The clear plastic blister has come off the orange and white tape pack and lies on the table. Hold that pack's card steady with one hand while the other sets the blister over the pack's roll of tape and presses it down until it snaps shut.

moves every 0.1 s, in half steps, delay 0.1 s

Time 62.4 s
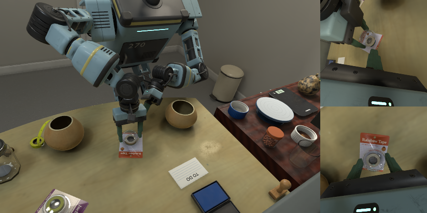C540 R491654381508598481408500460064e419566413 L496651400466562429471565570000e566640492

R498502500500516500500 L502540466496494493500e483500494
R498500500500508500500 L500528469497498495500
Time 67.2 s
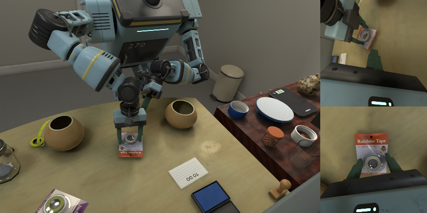C540 R491657381506598480405500470065e419570412 L497648410471561426473568568000e568642495

L500500500
hold
R499500498
R486500482500496500500
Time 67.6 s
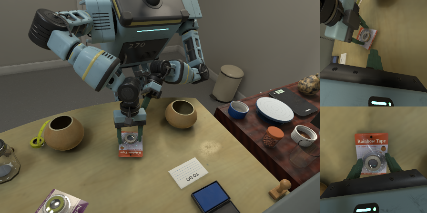C540 R490657381506598480405500470065e419570412 L497648410471561426473568568000e568642495

R471500466500492500500
R455500449502490500500
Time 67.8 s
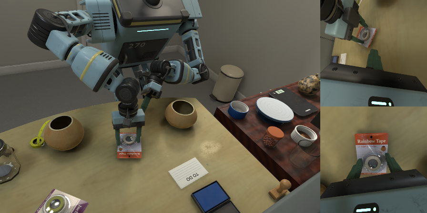C540 R488657378507598480405500468065e418570412 L497648410471561426473568568000e568642495

R446500437502488500500
R441502431500486500500e470522503
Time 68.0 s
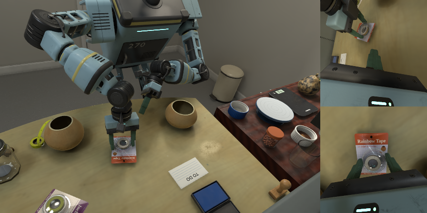C540 R483657372507598481407500464065e415571412 L497648410471561426473568568000e568642495

R441500431498486500500e470526503
R436500434500486500500
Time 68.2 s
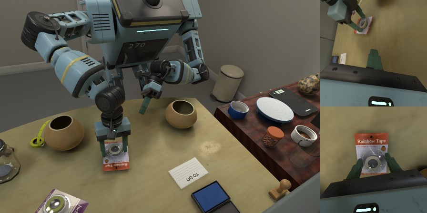C540 R477657364508598481409500459065e412573413 L497648410471561426473568568000e568642495

R433500440500486500500
R426502448500484500500
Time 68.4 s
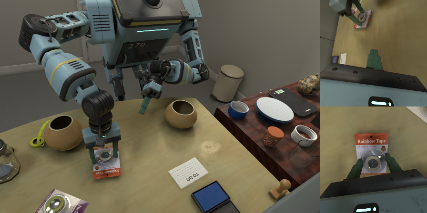C540 R470657356510598482411500454065e409575413 L497648410471561426473568568000e568642495

R422500456500484500500
R418500465500486500500
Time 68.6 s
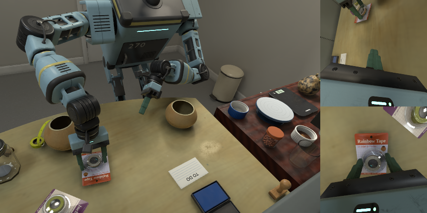C540 R462657351511598482414500449065e406577414 L497648410471561426473568568000e568642495

R414500472500486500500
R413500476500486500500e461516515
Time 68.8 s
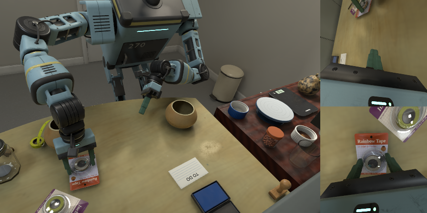C540 R452657347512598483417500445065e403578415 L497648410471561426473568568000e568642495

R415500478500486500500e466516514
R419500479500486502500e476516515
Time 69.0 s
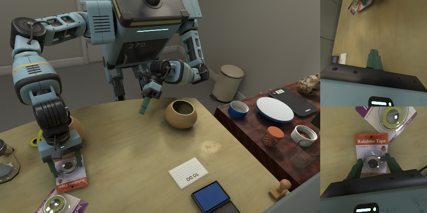C540 R443657344513598484420500440065e398580417 L497648410471561426473568568000e568642495

R431500480500488500500
R453506488500492500500
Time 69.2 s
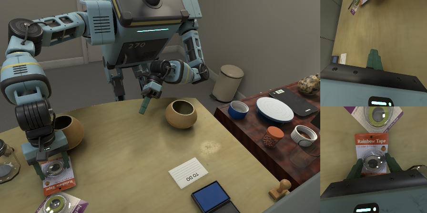C540 R434657341513598484423500436065e395582418 L497648410471561426473568568000e568642495

R477512494
R493508496
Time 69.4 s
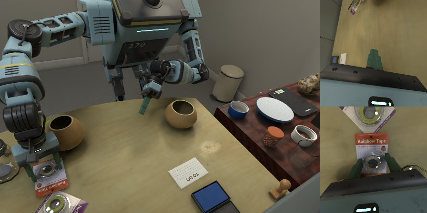C540 R430658340514598484425500434065e394583418 L497648410471561426473568568000e568642495

hold
hold
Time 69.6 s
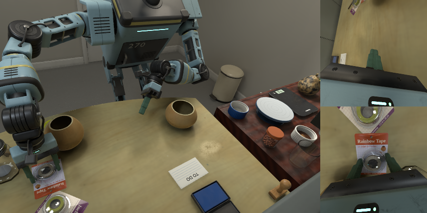C540 R429659340514598484425500434065e394584418 L497648410471561426473568568000e568642495

hold
R500500500500498500513
hold
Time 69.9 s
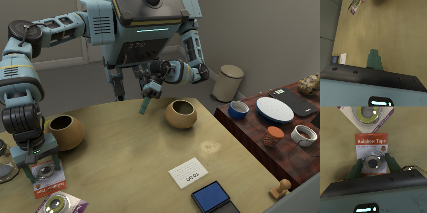C540 R429659340514598484425500434065e394584418 L497648410471561426473568568000e568642495

hold
hold
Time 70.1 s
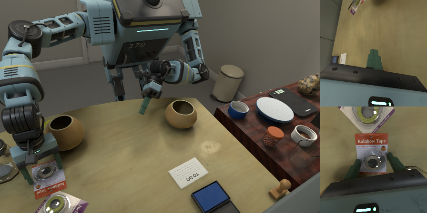C540 R429659340514598484425500434078e395584418 L497648410471561426473568568000e568642495

R502492500
R504476501
R508456502
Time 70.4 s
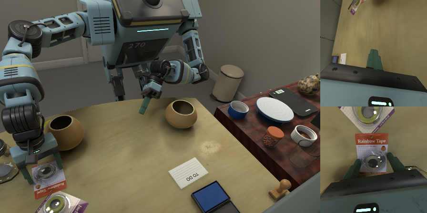C540 R429658340514598484425500434078e394583418 L497648410471561426473568568000e568642495

R516440504
R521428505
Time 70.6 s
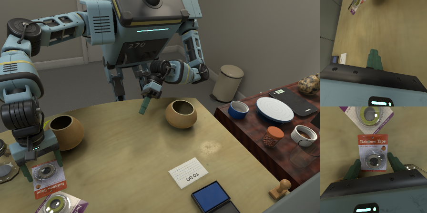C540 R430654340514598484425500434078e394581419 L497648410471561426473568568000e568642495

R523420506
R521426505
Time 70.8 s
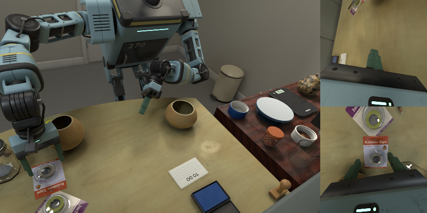C540 R432645341514598484425500434078e393578419 L497648410471561426473568568000e568642495

R517442504
R510466502
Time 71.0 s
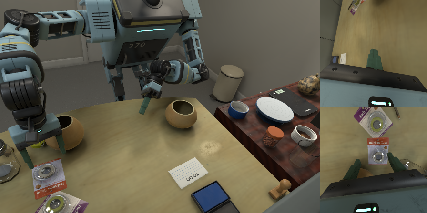C540 R435637341514598484425500434078e394574420 L497648410471561426473568568000e568642495

R504486501
Re498508500
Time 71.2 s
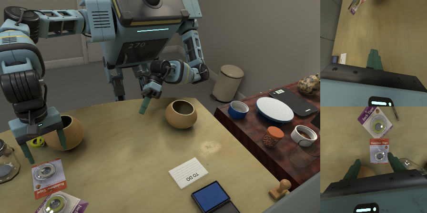C540 R436632342514598484425499434078e394573420 L497648410471561426473568568000e568642495

hold
hold
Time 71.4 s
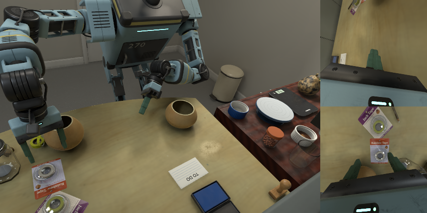C540 R436632342514598484425500434078e394573420 L497648410471561426473568568000e568642495

hold
R500500500
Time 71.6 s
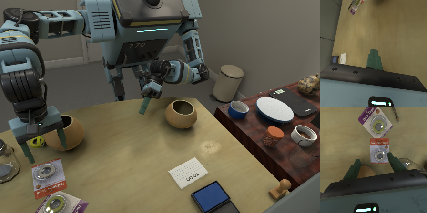C540 R436632342514598484425500434078e394574420 L497648410471561426473568568000e568642495

hold
hold
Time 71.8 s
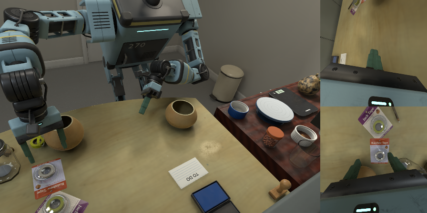C540 R436632342514598484425500434078e394574420 L497648410471561426473568568000e568642495

hold
hold
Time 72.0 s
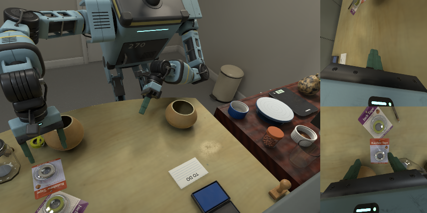C540 R436632342514598484425500434078e394574420 L497648410471561426473568568000e568642495

hold
hold
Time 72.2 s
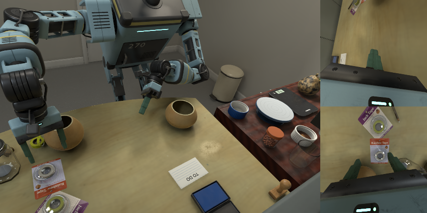C540 R436632342514598484425500434078e394574420 L497648410471561426473568568000e568642495

done
